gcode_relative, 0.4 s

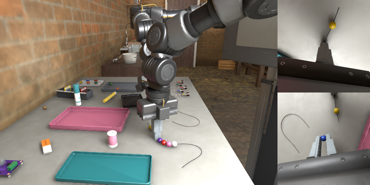R 492 -111 48, 4 34 -94, 99 -12 0, 15. L 559 9 14, -1 -6 -100, -100 3 0, 0. Base. Camera 808 463 331, -37 -87 -33, -92 40 -2

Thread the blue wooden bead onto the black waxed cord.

T1 G91 G1 X31.1 Y-9.4 Z-13.8 A5.0 B-0.8 C2.6 S9.8
T2 G91 G1 X0.0 Y0.0 Z0.0 A0.0 B0.0 C0.0 S0.4
